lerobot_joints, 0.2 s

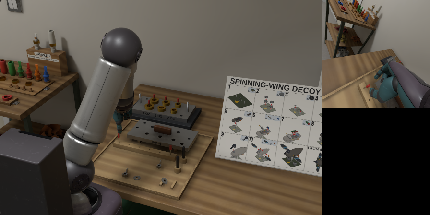R joints 35 29 45 120 -22 3 -10, 510 94 93, 5 2 -100, 86 50 6, 16, tips 15 25 124, 15 68 126, 6 43 74, -10 40 66, -22 39 60. Torso joints 687. Base. Camera -688 -551 943, 81 32 -49, 36 -93 -1
{"j1.pos": 34.9, "j2.pos": 28.8, "j3.pos": 44.9, "j4.pos": 119.6, "j5.pos": -21.5, "j6.pos": 2.8, "j7.pos": -9.6, "grip.pos": 17, "thumb_x.pos": 14.9, "thumb_y.pos": 24.7, "thumb_z.pos": 124.3, "index_x.pos": 15.2, "index_y.pos": 68.4, "index_z.pos": 125.6, "middle_x.pos": 5.8, "middle_y.pos": 43.2, "middle_z.pos": 74.2, "ring_x.pos": -9.9, "ring_y.pos": 40.2, "ring_z.pos": 66.2, "little_x.pos": -21.5, "little_y.pos": 39.1, "little_z.pos": 59.6, "t1.pos": 686.9, "forward.pos": 0.0, "left.pos": 0.0, "turn_left.pos": 0.0}

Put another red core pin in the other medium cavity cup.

{"j1.pos": 36.2, "j2.pos": 29.3, "j3.pos": 46.1, "j4.pos": 120.2, "j5.pos": -21.7, "j6.pos": 3.1, "j7.pos": -10.1, "grip.pos": 17, "thumb_x.pos": 15.0, "thumb_y.pos": 24.8, "thumb_z.pos": 124.3, "index_x.pos": 15.1, "index_y.pos": 68.3, "index_z.pos": 125.6, "middle_x.pos": 5.7, "middle_y.pos": 43.1, "middle_z.pos": 74.2, "ring_x.pos": -9.9, "ring_y.pos": 40.2, "ring_z.pos": 65.7, "little_x.pos": -21.1, "little_y.pos": 39.1, "little_z.pos": 59.0, "t1.pos": 686.9, "forward.pos": 0.1, "left.pos": 0.0, "turn_left.pos": 0.0}
